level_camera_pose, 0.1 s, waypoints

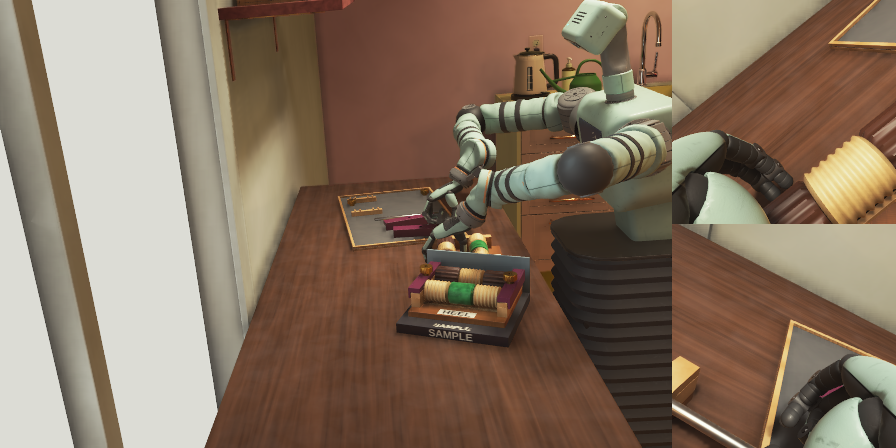R 217 580 1695, -5 94 -34, -99 1 16, 8, tips 15 25 91, 15 54 91, 5 37 62. L 200 587 1483, 3 98 21, 99 0 -12, 52, tips 13 -7 104, 18 -72 105, 3 -72 105. Base. Camera 625, -3 31 95, 100 8 0
R554645674495594466401501516008t500500500i500500500m500500500 L550647621503598521599500488052t500500500i500500500m500500500 B500500500

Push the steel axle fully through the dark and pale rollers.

R554646679493588454401500516009 L550647621503598520599500488052i500501500m500501500 B500501500
